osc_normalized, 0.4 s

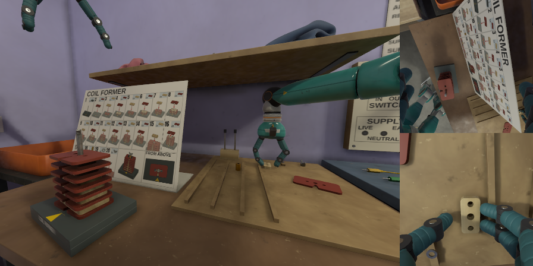R 649 -289 29, -1 2 -100, 42 91 2, 33, tips 0 -26 146, 12 25 146, -12 24 147. L 563 292 400, 14 -5 -99, 75 -64 14, 126, tips 0 75 145, 12 -74 147, -12 -74 147. Base. Head -3 6. Camera 184 -5 183, 99 -6 -10, -6 -100 0

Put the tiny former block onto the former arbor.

[-0.015, -0.032, -0.001, 0.000, 0.000, 0.000, 0.48, 0.000, 0.000, 0.000, 0.000, 0.000, 0.000, 0.000, 0.000, 0.000, 0.000, 0.000, 0.000, 0.000, 0.000, 0.000, -1.00, 0.000, 0.000, 0.000, 0.000, 0.000, 0.000, 0.000, 0.000, 0.000, 0.000, 0.000, 0.000, 0.000, 0.000]
